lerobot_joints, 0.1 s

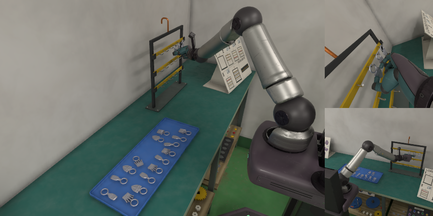R joints 36 49 -3 78 2 -23 79, 686 -455 1062, 95 -3 -31, -2 -100 2, 17, tips 19 25 107, 17 68 107, 6 45 63, -10 43 56, -22 42 51. Torso joints 675. Base. Camera 148 719 1496, 40 -74 -54, -89 -46 -1
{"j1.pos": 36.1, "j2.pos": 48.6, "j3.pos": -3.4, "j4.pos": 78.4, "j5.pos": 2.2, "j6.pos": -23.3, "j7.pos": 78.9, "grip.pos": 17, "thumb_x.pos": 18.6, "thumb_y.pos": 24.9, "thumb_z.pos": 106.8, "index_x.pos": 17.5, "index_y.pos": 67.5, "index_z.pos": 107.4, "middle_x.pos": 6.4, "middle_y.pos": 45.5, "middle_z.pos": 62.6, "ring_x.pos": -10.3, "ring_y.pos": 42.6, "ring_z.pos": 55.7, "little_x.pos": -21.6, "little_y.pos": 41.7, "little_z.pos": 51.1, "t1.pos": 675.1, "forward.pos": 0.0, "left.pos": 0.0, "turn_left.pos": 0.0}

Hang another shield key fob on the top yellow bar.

{"j1.pos": 36.1, "j2.pos": 48.7, "j3.pos": -3.3, "j4.pos": 78.4, "j5.pos": 2.1, "j6.pos": -23.3, "j7.pos": 78.9, "grip.pos": 19, "thumb_x.pos": 18.6, "thumb_y.pos": 22.9, "thumb_z.pos": 106.8, "index_x.pos": 17.5, "index_y.pos": 69.5, "index_z.pos": 107.4, "middle_x.pos": 6.4, "middle_y.pos": 45.5, "middle_z.pos": 62.7, "ring_x.pos": -10.7, "ring_y.pos": 42.2, "ring_z.pos": 56.0, "little_x.pos": -21.1, "little_y.pos": 41.7, "little_z.pos": 51.2, "t1.pos": 675.1, "forward.pos": -0.2, "left.pos": 0.2, "turn_left.pos": 0.0}
